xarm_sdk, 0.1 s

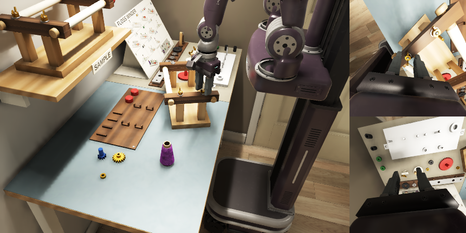R 338 -348 199, -1 0 -100, 1 100 0, 45. L 286 183 153, -1 -1 -100, 83 -56 0, 34. Base. Camera 177 1026 700, 19 -76 -63, -97 -26 1
right.set_servo_cartesian([337.7, -347.9, 199.3, -179.8, -0.4, 179.6])
right.set_gripper_position(409)
left.set_servo_cartesian([285.9, 182.8, 153.1, -179.8, 0.5, 55.8])
left.set_gripper_position(306)
base.move(0.0, 0.0, 0.0)

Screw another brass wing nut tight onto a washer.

right.set_servo_cartesian([337.7, -347.7, 199.3, -179.7, -0.4, 179.6])
left.set_servo_cartesian([285.8, 183.0, 152.9, -179.8, 0.5, 56.0])
left.set_gripper_position(323)
